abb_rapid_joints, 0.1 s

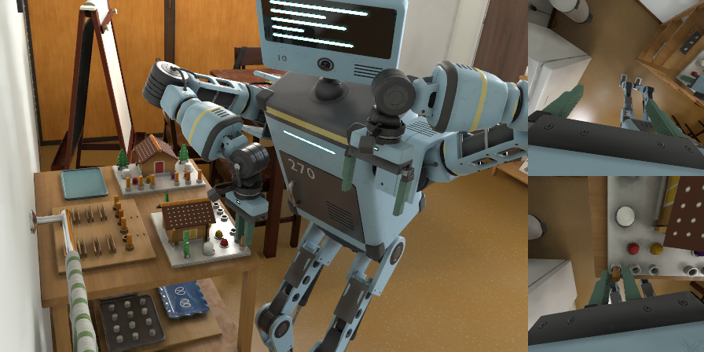R joints 133 14 -109 120 99 -69 107, 348 -14 48, -1 0 -100, -10 -99 0, 22. L joints 23 126 35 126 -43 90 -132, 316 295 289, 0 0 -100, 0 -100 0, 110. Torso joints 416. Base. Camera 1106 756 740, -65 -62 -43, -72 69 8
T_ROB_R: MoveAbsJ [133.4,13.8,-108.6,119.6,99.3,-69.4,107.2], vmax, fine, tool0;
T_ROB_R: g_MoveTo 22.2;
T_ROB_L: MoveAbsJ [23.0,126.3,34.7,125.8,-43.5,89.7,-131.8], vmax, fine, tool0;
T_ROB_L: g_MoveTo 110.0;
Set_torso [415.7];
Set_base [0.0,0.0,0.0];

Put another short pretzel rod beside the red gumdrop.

T_ROB_R: MoveAbsJ [135.7,14.7,-107.4,119.6,102.2,-70.3,105.7], vmax, fine, tool0;
